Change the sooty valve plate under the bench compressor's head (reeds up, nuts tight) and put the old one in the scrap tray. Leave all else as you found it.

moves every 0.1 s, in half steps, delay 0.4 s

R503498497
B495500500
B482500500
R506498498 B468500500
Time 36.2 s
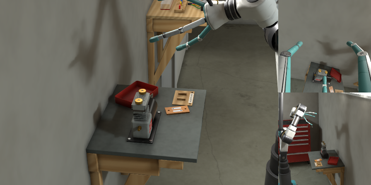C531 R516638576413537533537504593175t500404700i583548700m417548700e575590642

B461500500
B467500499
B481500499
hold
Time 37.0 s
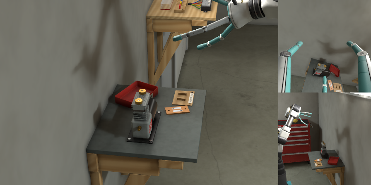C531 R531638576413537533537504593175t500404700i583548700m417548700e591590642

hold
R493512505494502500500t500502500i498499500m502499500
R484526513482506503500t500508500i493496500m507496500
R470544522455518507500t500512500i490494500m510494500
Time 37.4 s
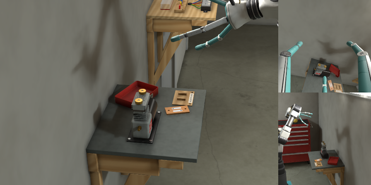C531 R531638576413537533537504593175t500404700i583548700m417548700e590590642

R460556529427530511500t500511500i490495500m510495500
R459558531402542513500t500511500i491495500m509495500e450526554
R459556531388550510500t500511500i491495500m509495500e447530568
R461552532384556505500t500511500i491494500m509494500e447532574
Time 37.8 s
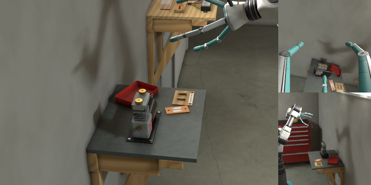C531 R529641578414539532539512591162t500413700i576543700m424543700e588591644

R461552532384560500500t500511500i491494500m509494500e446538581
R460552531385564498500t500511500i490494500m510494500e448544581
R460552531388570494500t500511500i490495500m510495500e448548582
R459550531391574491500t500511500i490495500m510495500e452552581
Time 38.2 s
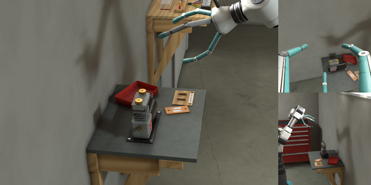C531 R522651582419552527556557560133t500428700i563537700m437537700e580596653

R459550531396578487500t500511500i490494500m510494500e457552581
R458550529399582484500t500511500i490494500m510494500
R460552529402586480500t500512500i490494500m510494500
R460552529407588476500t500512500i490494500m510494500
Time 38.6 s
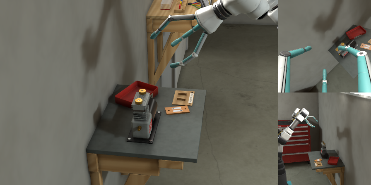C531 R516661587429568518568573495103t500443700i550529700m450529700e572602665

R459554531411592475500t500512500i490494500m510494500e470560572
R459554531416596471500t500512500i489494500m511494500e475560568
R459554531421598469500t500512500i489494500m511494500e479558562
R460554529427600466500t500506500i495497500m505497500e479560556
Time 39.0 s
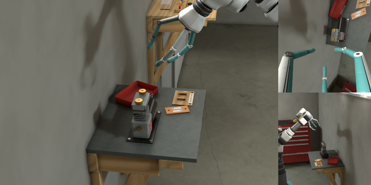C531 R510670591442581506558546433073t500459700i537522700m463522700e566611677

R458554529434598468500t500504500i495497500m505497500e483554550
R460554529446588472500t500505499i494497499m506497499
R463554527459572477500t500501500i498499500m502499500
R468546523474550484500t500499500
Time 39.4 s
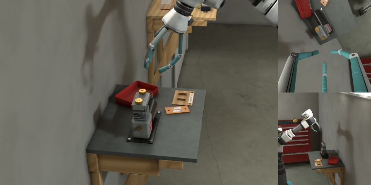C531 R504679595457590494517502401044t500473700i525515700m475515700e562620687

R476536516486528491500i501500500m499500500
R487520510
hold
hold
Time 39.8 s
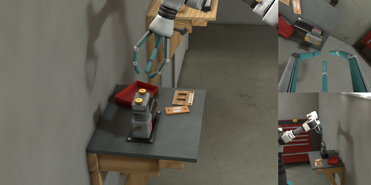C531 R499688599466593487474477406038t500475700i522513700m478513700e560627692

hold
hold
hold
hold
